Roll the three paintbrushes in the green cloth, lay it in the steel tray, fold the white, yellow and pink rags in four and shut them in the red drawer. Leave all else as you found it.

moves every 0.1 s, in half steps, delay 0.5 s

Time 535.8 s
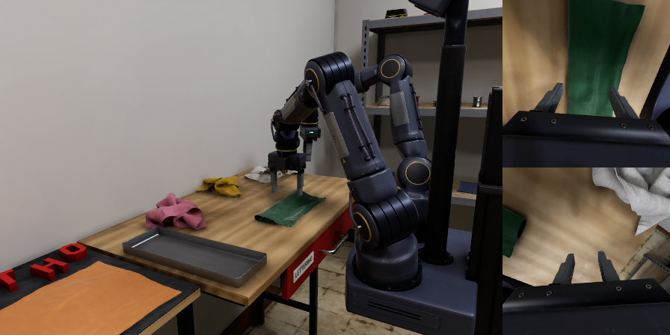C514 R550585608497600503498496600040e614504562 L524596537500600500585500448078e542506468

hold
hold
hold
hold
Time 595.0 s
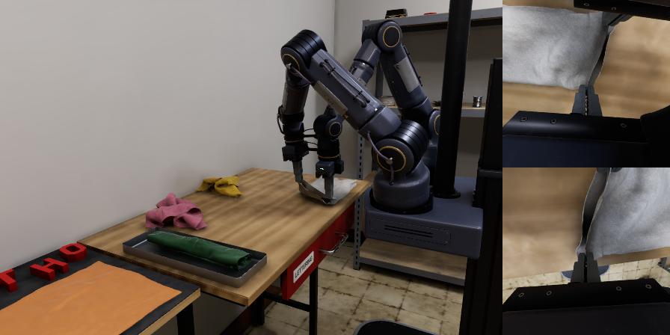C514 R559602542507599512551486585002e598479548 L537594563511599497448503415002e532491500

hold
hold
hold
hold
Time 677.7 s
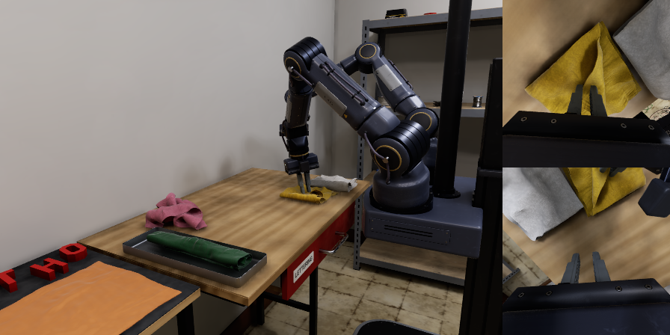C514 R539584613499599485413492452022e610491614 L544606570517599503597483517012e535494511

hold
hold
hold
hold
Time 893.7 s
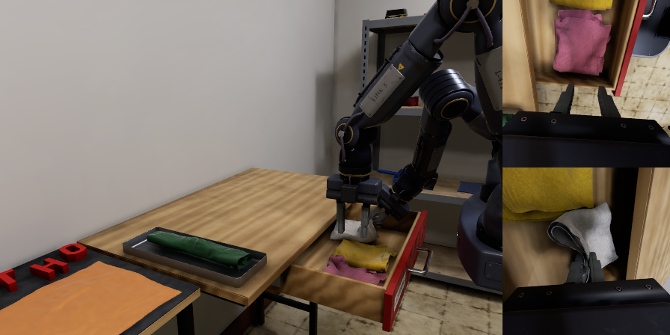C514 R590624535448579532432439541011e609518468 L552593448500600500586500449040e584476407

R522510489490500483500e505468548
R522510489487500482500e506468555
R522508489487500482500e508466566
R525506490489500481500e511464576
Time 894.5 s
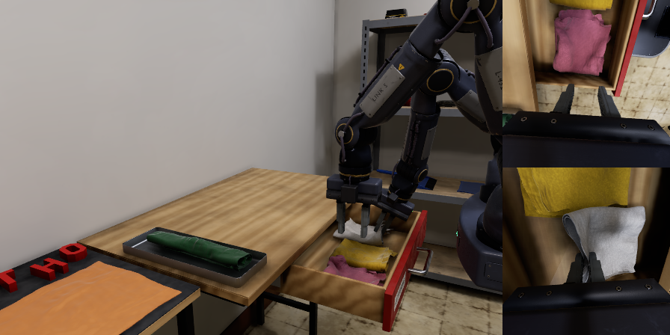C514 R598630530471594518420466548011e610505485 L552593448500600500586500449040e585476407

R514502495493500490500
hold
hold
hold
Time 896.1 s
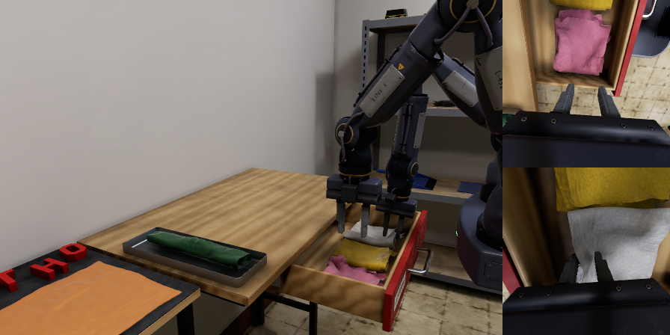C514 R606632526492600505415491551027e618496521 L552593448500600500586500449040e584476407

R509494496499500496500
R504482499499500496500
R500468500e548480559
R500450503497500500500e567470565
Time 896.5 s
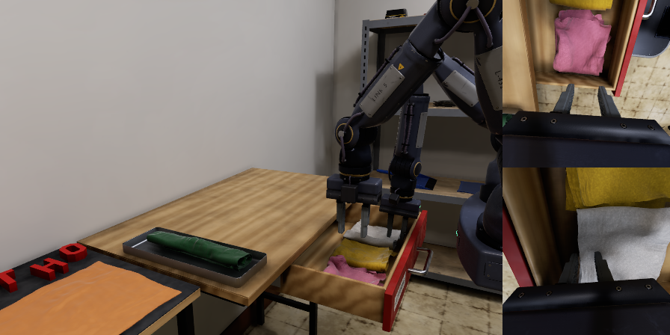C514 R609632524495600503414494551027e618495521 L552593448500600500586500449040e584476407

R500438503e573464553
R498434501499500498500
R500438500
R501446494499500498500
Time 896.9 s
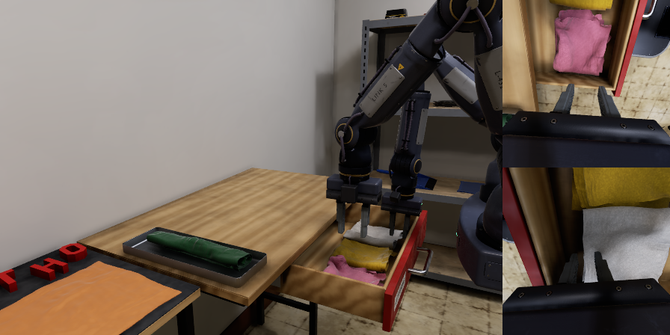C514 R610629524498600502414497551027e621494525 L552593448500600500586500449040e584476407

R502456489498500497500
R502460479498500497500
R503462470498500497500
R508464460498500497500
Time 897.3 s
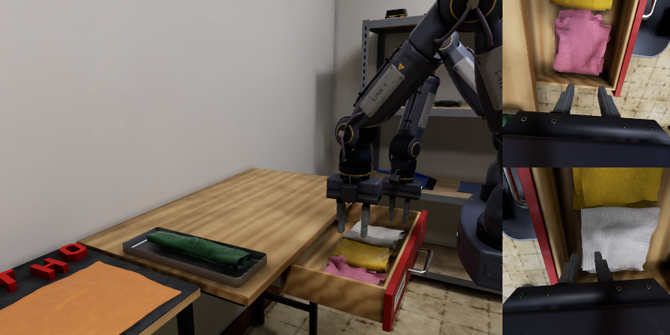C514 R609614524498600501414498551027e640484538 L553593449500600500586500449040e584476407

R509468454498500497500
R508470450
R508474447498500497500
R507484465
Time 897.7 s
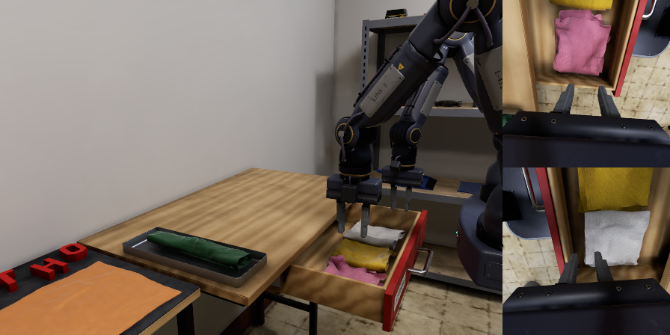C514 R610606521500600500414500551027e646481538 L553593449500600500586500449040e584476407

hold
hold
R503500500
R504500492
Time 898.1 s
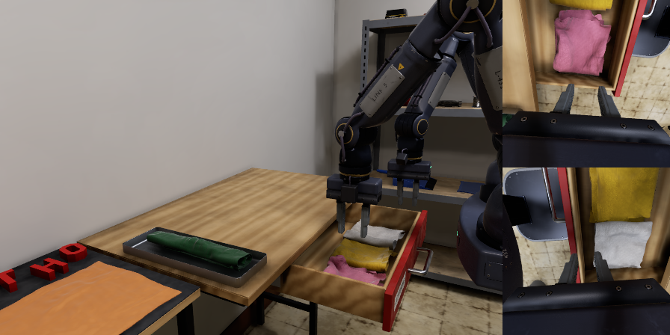C514 R611599511502600499414502551027e650478535 L553593449500600500586500449040e584476407

R507508458498500497500
R508518422497500492500
R508524410497500492500
R506524416495500494500
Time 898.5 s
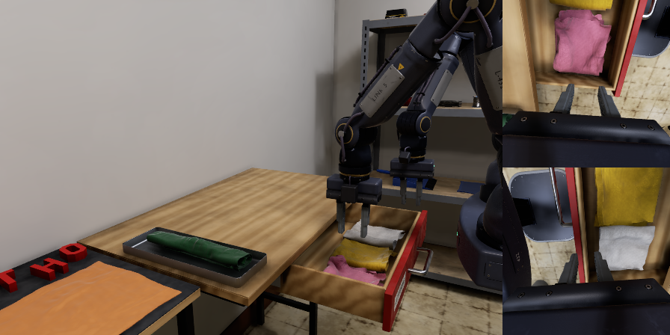C514 R611598508503600498414504551027e650477533 L552593449500600500586500449040e584476407

R503524433494500492500
R501526447495500494500
R498528460496500495500
R495528469
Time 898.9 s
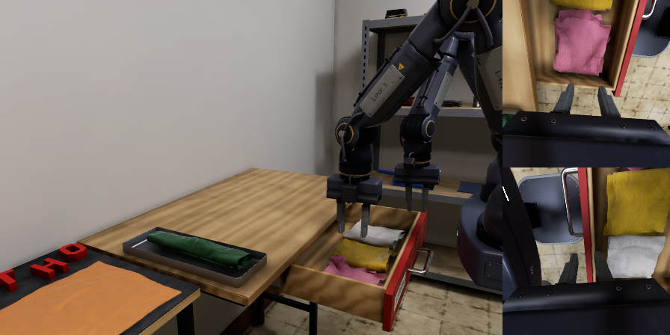C514 R612601497507600497414507551027e645478530 L553593449500600500586500449040e584476407

R495532476
R496534481
R497534485
R499532491
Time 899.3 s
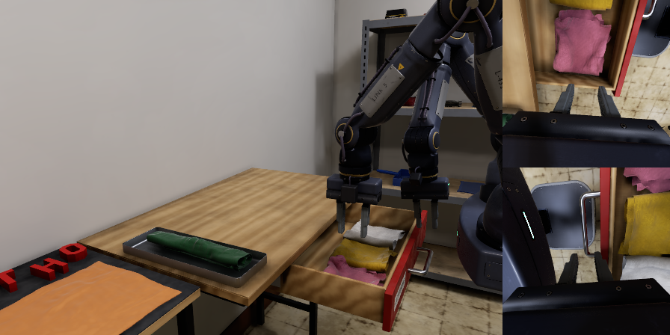C514 R613607483512599494415513551027e632482522 L552593448500600500586500449040e584476407

R499520496
hold
hold
R503498500
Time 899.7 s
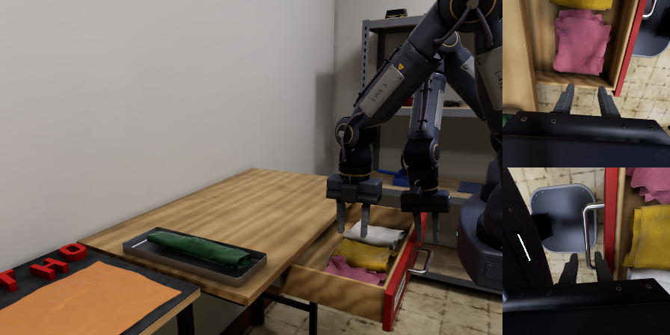C514 R611614478513599493415514551027e624487516 L552593448500600500586500449040e584476407

L502500503501500502496
L501510514504500505500
L499522526504500509500
L498528531505500511500
L499528533507500512496
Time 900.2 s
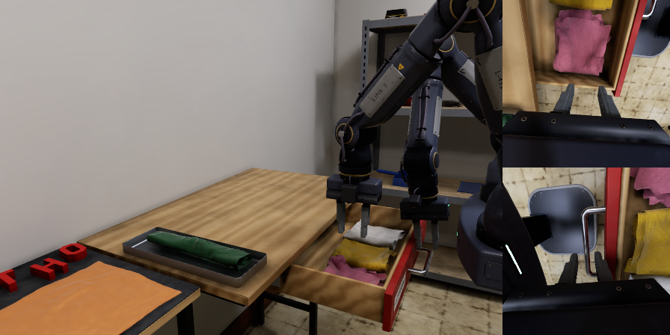C514 R611618477512599493415514551027e621490513 L552593448500600500586500449040e584476407

L499528533508500511500
L498528531508500511496
L498528531507500512500
L498528531505500511496
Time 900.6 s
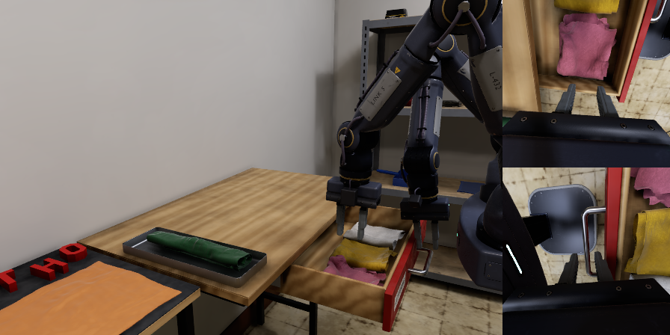C514 R611618477512599493415514551027e621490513 L552597452496600503586505449036e583477409

L496528532505500511500
L497526530505500511496
L501514519505500506500
L502502506502500503496
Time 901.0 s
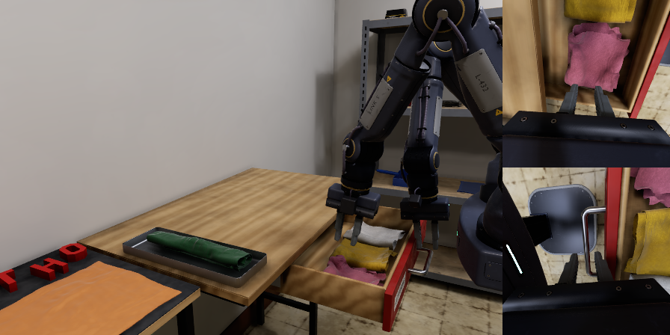C514 R611618477512599493415514551027e621490513 L551603459487599508585515449028e579479416

hold
L502498499500500500496
hold
L502498499500500500497
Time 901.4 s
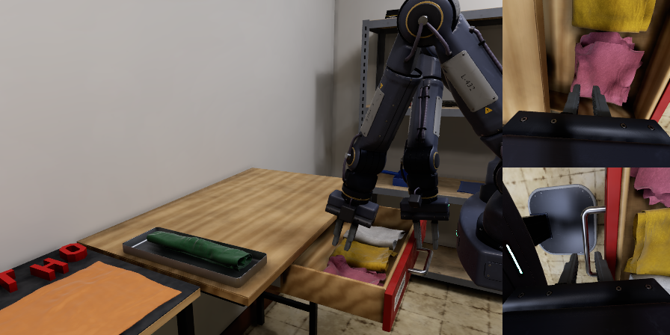C514 R611618477512599493415514551027e621490513 L550609466480597512583523450020e579481430

hold
L503498500500500500497
hold
L501502502501500502500
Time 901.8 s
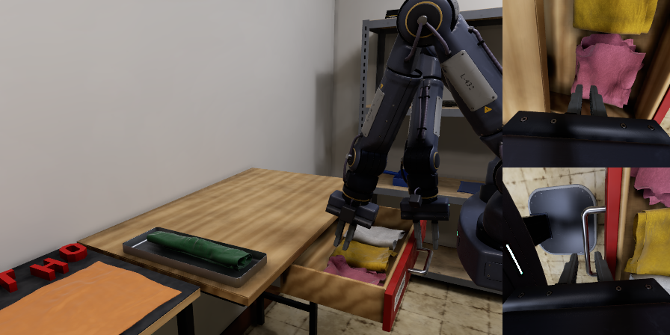C514 R611618477512599493415514551027e621490513 L550609466480597513583524450012e579481432

L494526512501500504500
L488554524502500506500
L488562528505500506500
L493550525506500508500
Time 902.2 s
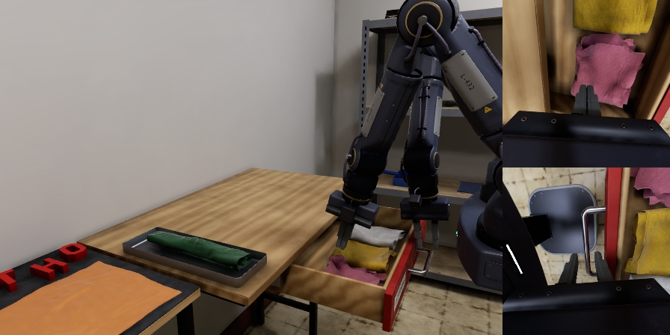C514 R611618477512599493415514551027e621490513 L550609466480597513583524450000e579481431

L497536520503500508500
L502528516
L505522514
L506518515
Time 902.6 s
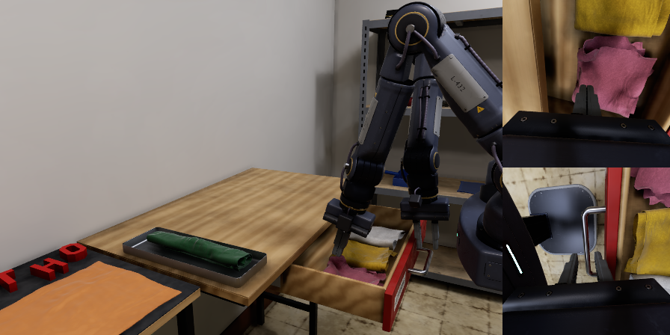C514 R611618477512599493415514551027e621490513 L548617469477596514583527451000e579484443

L509512519
L511508519
L513506521
L513506521
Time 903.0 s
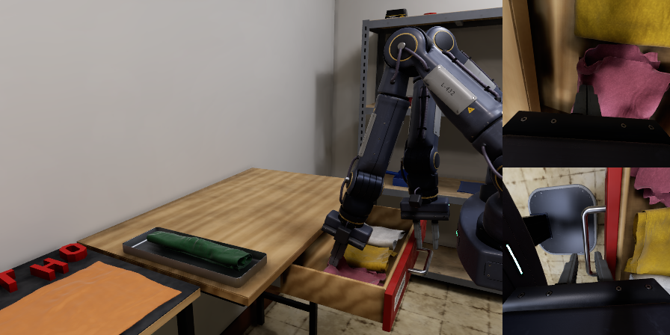C514 R611618477512599493415514551027e621490513 L548625474474595516582531451000e586494466

L511504519
L511504515
L508506511
L506508508
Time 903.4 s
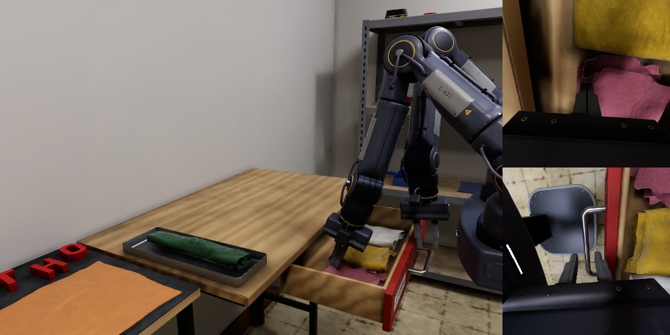C514 R611618477512599493415514551027e621490513 L550628478474595516582531451000e589498471

L506510505
L505510504
L502510503
L501508502
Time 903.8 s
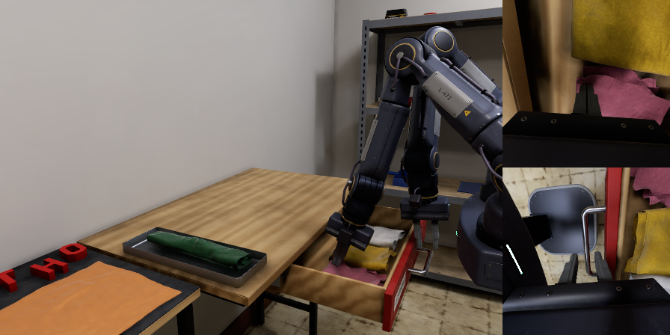C514 R611618477512599493415514551027e621490513 L552630481474595516582531451000e590499473

L502504499
hold
L502500499
hold
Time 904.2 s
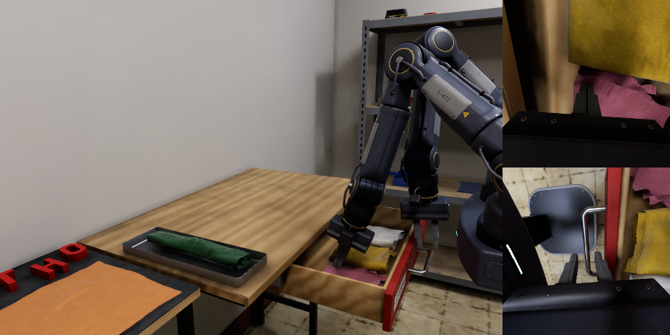C514 R611618477512599493415514551027e621490513 L552632483474595516582531451000e592502477

hold
hold
L503478498
L506460495499500498500
L510452493
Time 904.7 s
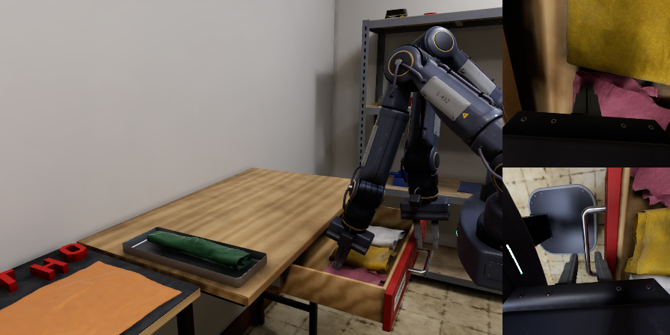C514 R611618477512599493415514551027e621490513 L552633483474595516582531451000e592503477

L509454489499500498510
L508454487498500497500
L507454482497500492520
L505454476497500492500
L503454470495500494520
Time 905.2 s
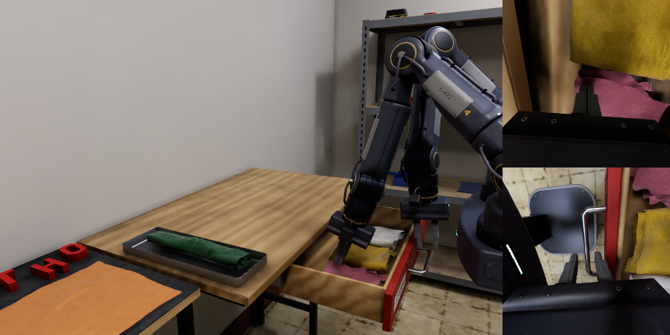C514 R611618477512599493415514551027e621490513 L553628482474595515582530451000e591498473

L506452464495500494500
L504456462495500494500
L502472476
hold
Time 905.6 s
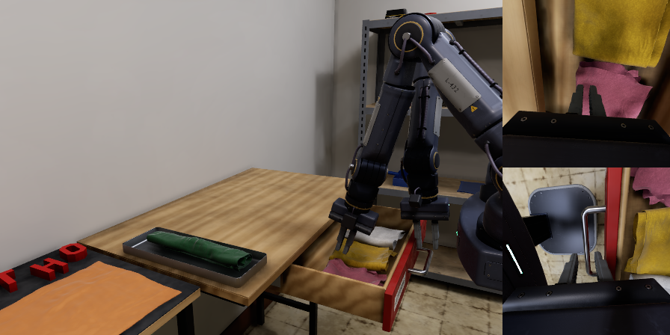C514 R611618477512599493415514551027e621490513 L554618479478596514583526451017e586488457

hold
hold
hold
hold
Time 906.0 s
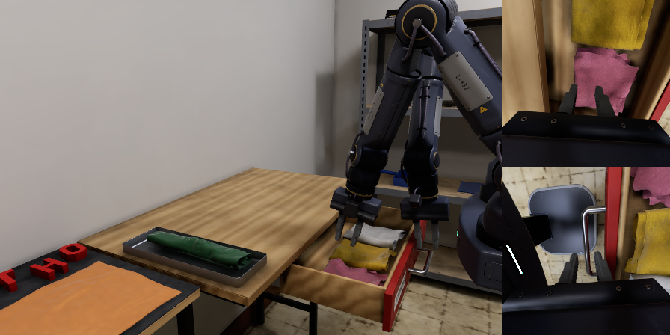C514 R611618477512599493415514551027e621490513 L555608472482598511584521450030e580481436

hold
L503500500
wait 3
R500484500501500502496 L493476480499500496504
R500468500 L486456461497500492507
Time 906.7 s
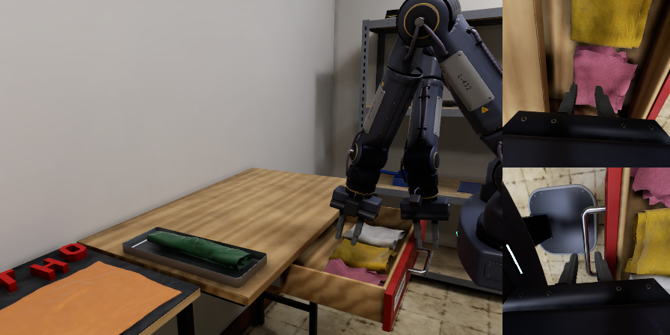C514 R611618477512599493415514551027e621490513 L555608471482598511584521450030e580480434

R496464498501500504494 L485448449496500491500
R494470499 L486454451493500490510
R493476500502500503494 L483460450493500490500
R488484501 L482468449494500492505
R483492500502500503496 L484474447497500492500
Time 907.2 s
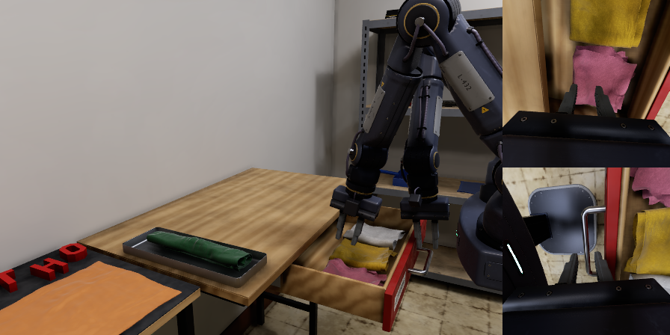C514 R611616477512599493415514551027e622489513 L554607470483598510584519450030e580480430

R473498500502500503500 L484476447496500495505
R462502498502500503500 L485478446496500495500
R449502498502500506496 L485480446496500495505
R440502496502500506500 L484484445496500495500
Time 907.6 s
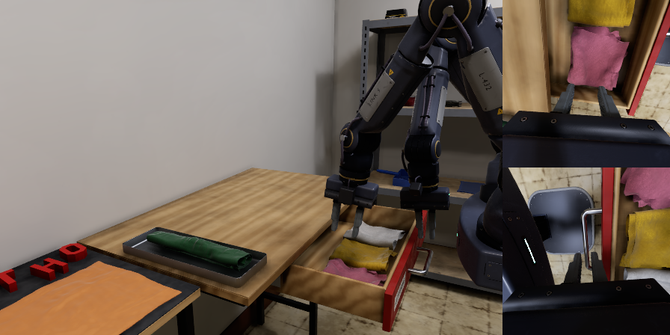C514 R609610477510599494415511551015e627485515 L550596459490599506585511449040e582477413

R438502496502500503500 L485486442496500495505
R438502496502500503500 L485488442496500495500
R442502498502500506497 L487492448498500497500
R450504497502500506500 L494496468
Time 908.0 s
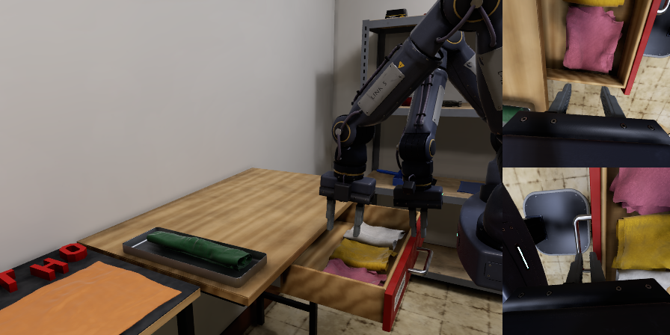C514 R603609477508600496415509551011e625486514 L547591447495600503586506449050e585476405

R460506497504500505500 L499498488
R470516500502500503500
R474528499
R480540500500500503500
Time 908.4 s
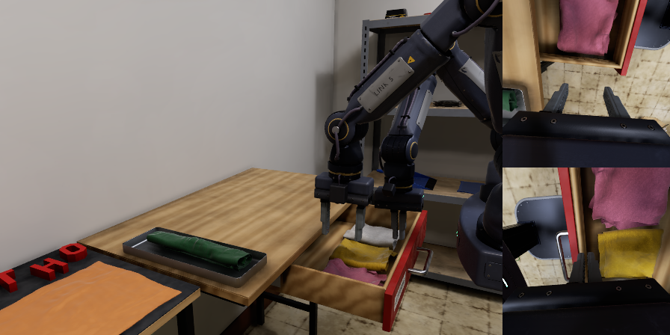C514 R589610476505600498414505551005e621490513 L543588435499600501586501448060e588475400

R484550499
R489552498501500502500
R493546500
R497538500
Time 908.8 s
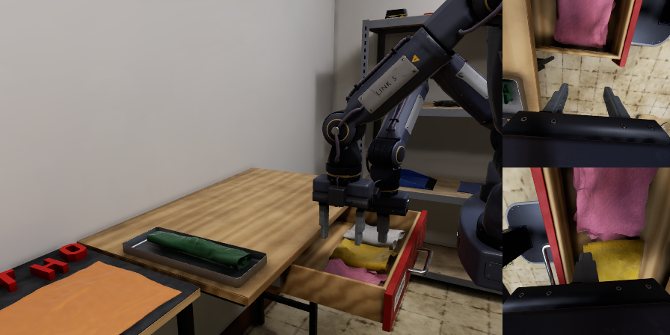C514 R580612475502600500414502551000e616494510 L542588430500600501586501449060e589475398

R501532502
R501526502500500503500
R503524500
R502520499
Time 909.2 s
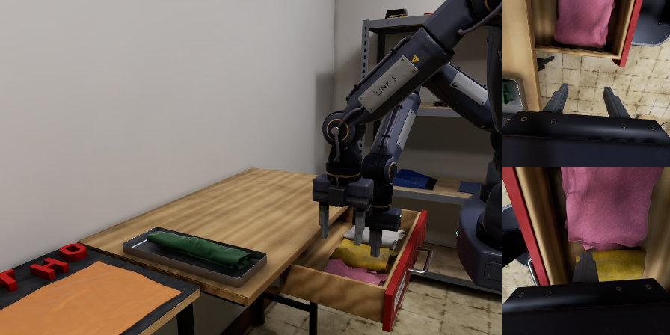C514 R575622475501600500414501551000e610502508 L541588430500600501586501449060e589475398

R503516500
R503508500
R503502500
hold
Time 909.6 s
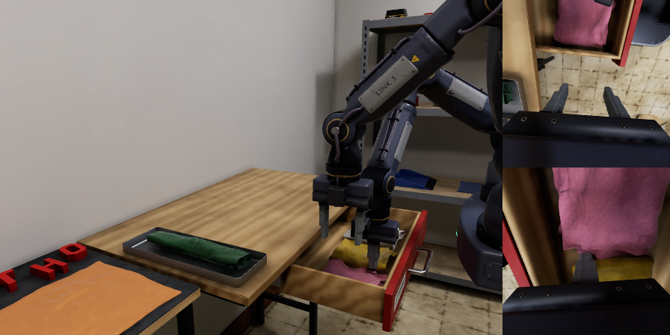C514 R575630475500600500414500551000e607507505 L541588430500600501586501449060e589475398

hold
hold
hold
L502496503
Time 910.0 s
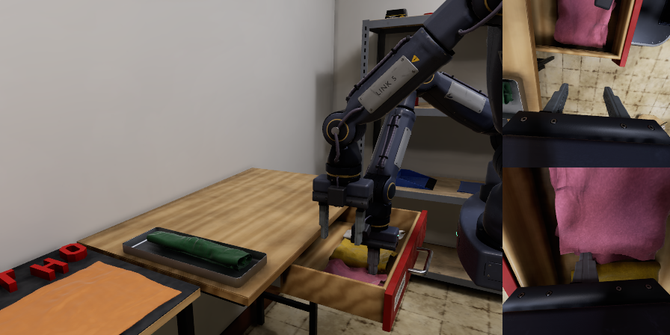C514 R575634475500600500414500551000e606509504 L541588430500600501586501449060e589475398

hold
hold
hold
R503502500
R503506500
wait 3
R501502502
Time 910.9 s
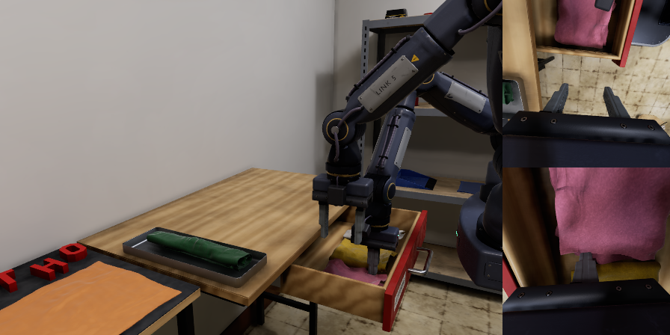C514 R575634475500600500414500551000e606509504 L541588431500600501586501449060e589475398

R501504502
hold
hold
R505504496
R507504492
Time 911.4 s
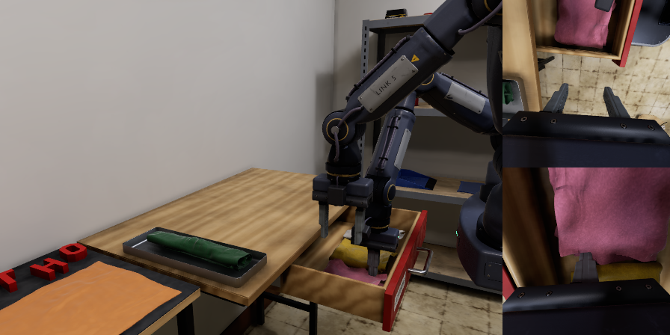C514 R575635475500600500414500551000e605510504 L541588431500600501586501449060e589475398

R510502490
R512502489
R512504489
R510504490
R510502490
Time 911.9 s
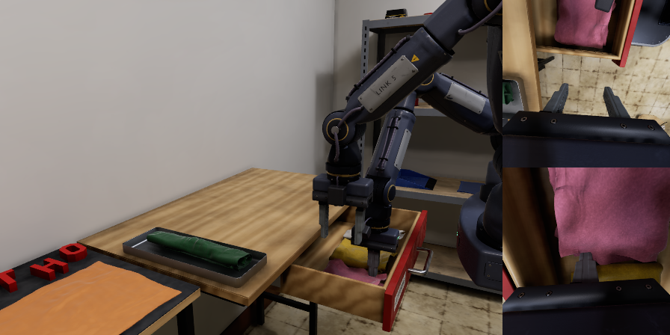C514 R575635475500600500414500551000e605510504 L541588431500600501586501449060e589475398

R510504490
R510504490
R513502491
R510504493
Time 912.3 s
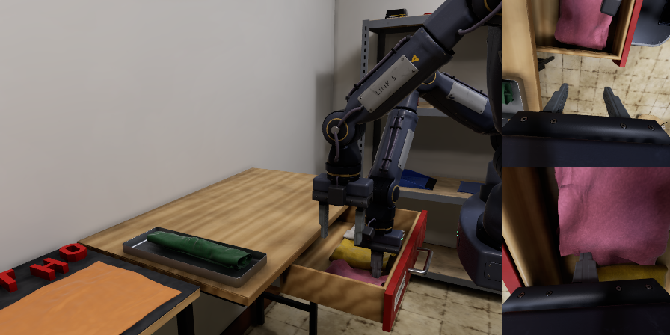C514 R576635473500600500414500551000e605509502 L541588431500600501586501449060e589475398

hold
hold
R504484499
R506466501
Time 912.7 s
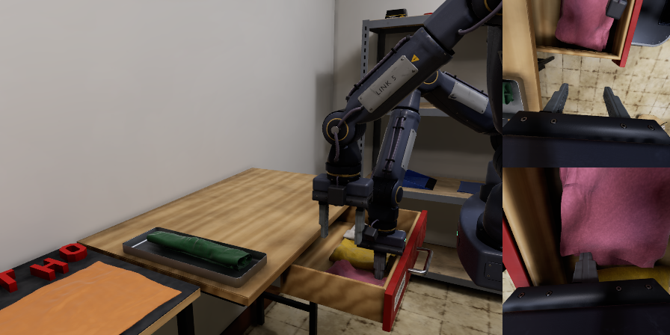C514 R578635471500600500414500551000e606509500 L541588431500600501586501449060e589475398

R504456502
R504454505500500500508
R506452505
R509452506499500498513
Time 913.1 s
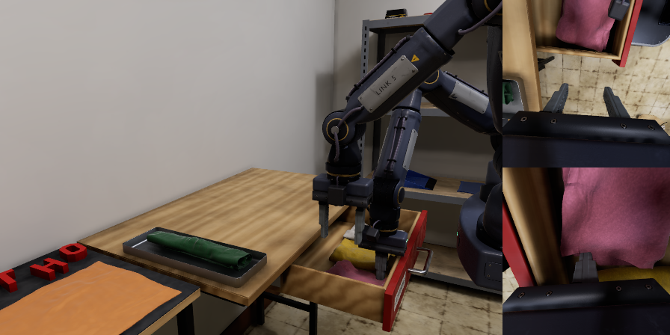C514 R578635470500600500414500551000e606509499 L541588431500600501586501449060e589475398

R511454509
R515452511499500498507
R517452510
R517454510
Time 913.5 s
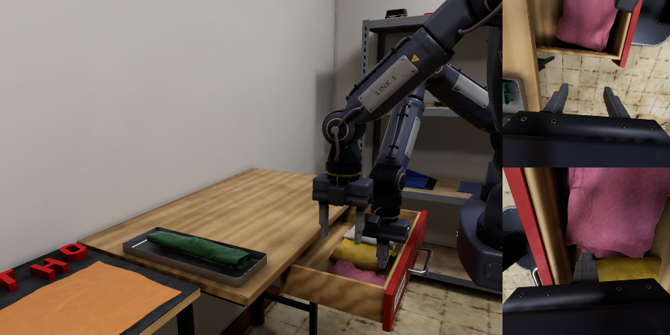C514 R579625471500600500414500551000e609503502 L541588431500600501586501449060e589475398

R512470506
hold
hold
hold
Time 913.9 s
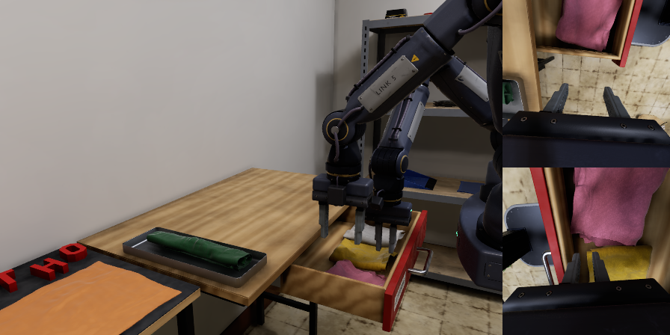C514 R581615473501600499414501551020e615496507 L541588431500600501586501449060e589475398

R537496503498500497503
R572492504497500492504
R584492506497500492500
R574494506495500494506
R565496504495500494500
